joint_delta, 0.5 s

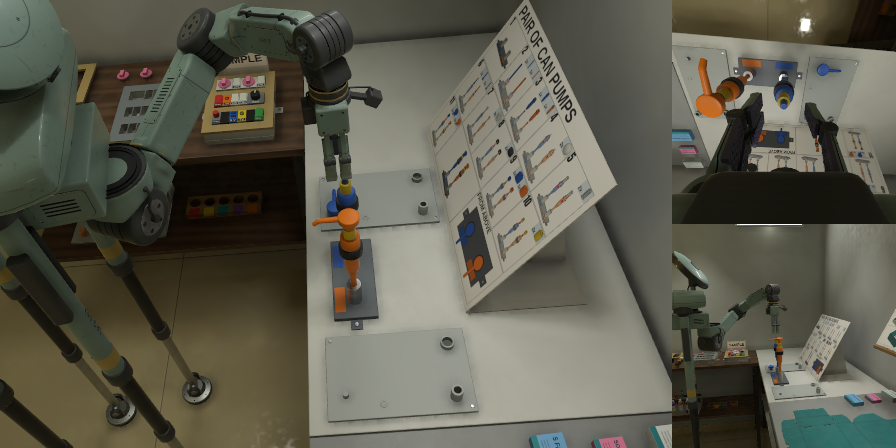R joints -57 112 59 107 -121 -110 124, 615 -20 305, 1 0 -100, 9 100 0, 54. Torso joints 620. Base. Camera 505 -793 1053, 8 64 -77, 98 -20 -7

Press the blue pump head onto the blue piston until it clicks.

R387483536528522534397500
